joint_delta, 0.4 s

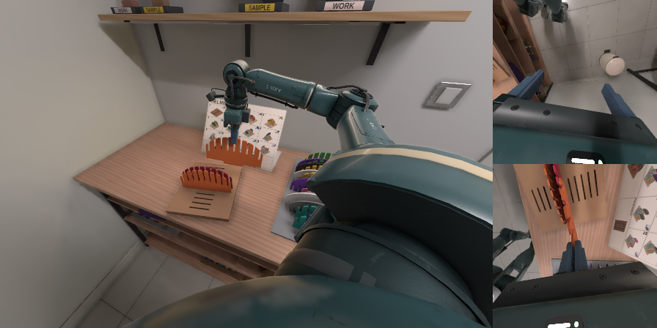R joints 86 67 -76 92 -90 96 -10, 478 -389 264, 6 5 -100, 58 -81 -1, 3. L joints 169 73 -126 119 -51 115 -131, 270 330 458, 1 0 -100, 0 100 0, 110. Torso joints 468. Base. Head -45 41. Camera 89 -60 585, 54 -54 -65, -71 -71 0

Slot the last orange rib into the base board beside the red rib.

R456362478373454431499497 B500500500
